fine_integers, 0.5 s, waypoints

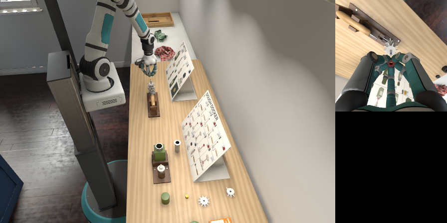R 397 267 202, 0 0 -100, 54 84 0, 16, tips 0 -16 145, 15 -5 146, 9 13 146, -10 13 146, -15 -5 146. Base. Camera 72 -1038 1059, 24 70 -67, 94 -34 -2
39710,26672,20211,8753,30163,8,1630,0,-1628,14542,1515,-545,14602,936,1277,14565,-959,1322,14605,-1479,-471,14592,0,0,0

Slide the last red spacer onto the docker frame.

39782,26691,19122,8753,30164,9,138,0,-923,14175,236,4,13815,299,303,13964,-107,292,13907,-256,-197,13889,-3,12,0
